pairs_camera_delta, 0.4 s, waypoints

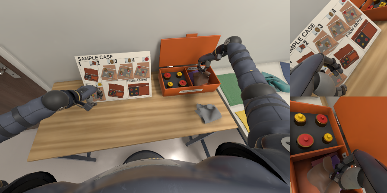R 384 -172 763, 17 65 74, -71 -44 55, 0, tips 27 42 124, 24 57 126, 7 47 122, -10 43 56, -22 42 51. L -255 19 605, 2 46 89, -30 85 -43, 28, tips 15 -25 124, 23 -68 126, 6 -69 125, -10 -40 66, -22 -39 59. Base. Head -8 58. Camera 1526, 0 -53 -85

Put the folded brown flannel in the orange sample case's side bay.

R: position x=-3 y=-17 z=+27 rotation rx=+6.6 ry=-5.4 rz=+3.4 thumb thumb_x=-7 thumb_y=+29 thumb_z=-14 index index_x=-4 index_y=-18 index_z=-8 middle middle_x=-3 middle_y=-8 middle_z=-4 ring ring_x=+0 ring_y=+0 ring_z=+1 little little_x=+0 little_y=+0 little_z=+0 | L: position x=+0 y=+0 z=+0 grip=+1 thumb thumb_x=+0 thumb_y=+0 thumb_z=+0 index index_x=+0 index_y=+0 index_z=-1 middle middle_x=+0 middle_y=+0 middle_z=+0 ring ring_x=+0 ring_y=-1 ring_z=+0 little little_x=+0 little_y=+0 little_z=+0 | base forward=+0 left=+0 turn_left=+0.0
